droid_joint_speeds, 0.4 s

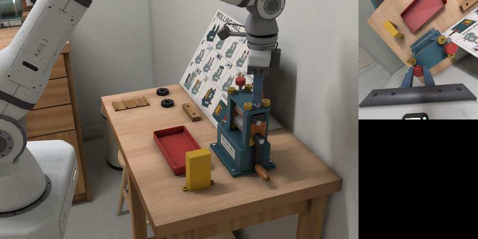R joints -15 31 85 0 65 -148, 627 148 1075, 0 0 -100, 30 96 0, 24. Torso joints 528. Base. Camera 396 -794 1551, 4 87 -49, 100 -6 -3

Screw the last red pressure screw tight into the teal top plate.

[0.00, -0.01, 0.01, 0.00, -0.01, 2.21, 1.00, 0.000, 0.000, 0.000, 0.000]
